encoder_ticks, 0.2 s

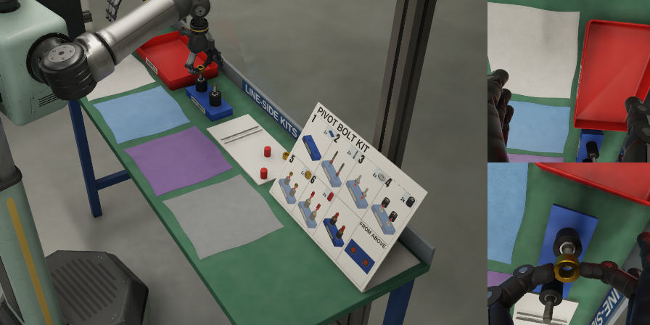R joints 102 -1 -120 58 -69 25 141, 642 -25 112, 0 1 -100, 99 16 1, 22, tips 0 -23 129, 23 81 144, 0 17 130, -23 78 145. L joints 121 36 -127 84 -76 27 -58, 597 303 220, -1 0 -100, 98 -20 -1, 126, tips 0 76 145, 23 -74 147, 0 -74 147, -23 -74 147. Torso joints 742. Base. Camera -494 -1448 1224, 52 56 -64, 73 -68 0
3204,2040,682,2704,1260,2338,3651,22,0,-23,129,23,81,144,0,17,130,-23,78,145,3430,2460,605,3009,1188,2350,1386,126,0,76,145,23,-74,147,0,-74,147,-23,-74,147,742,0,0,2048

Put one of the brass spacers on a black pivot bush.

3199,2039,681,2702,1262,2335,3650,8,0,-19,127,23,81,144,0,10,127,-23,77,145,3430,2460,605,3009,1188,2350,1386,126,0,76,145,23,-74,147,0,-74,147,-23,-74,147,742,0,0,2048
